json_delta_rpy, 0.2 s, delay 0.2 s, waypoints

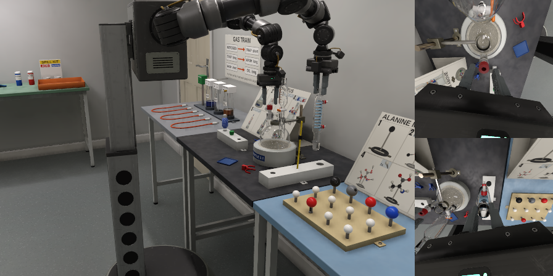R 637 -225 335, 0 0 -100, 39 -92 0, 24. L 529 -6 257, 0 1 -100, -99 12 0, 38. Base. Camera -140 -1505 601, 24 92 -30, 97 -25 -1

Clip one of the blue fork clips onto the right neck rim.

{"right": {"position": {"x": -14.5, "y": 76.8, "z": 64.0}, "rotation": {"roll": -0.2, "pitch": 0.1, "yaw": 0.5}, "grip": 0.17}, "left": {"position": {"x": 17.1, "y": 43.6, "z": -19.4}, "rotation": {"roll": -0.1, "pitch": 0.5, "yaw": -20.6}, "grip": 0.32}, "base": {"forward": -0.1, "left": 0.0, "turn_left": 0.0}}
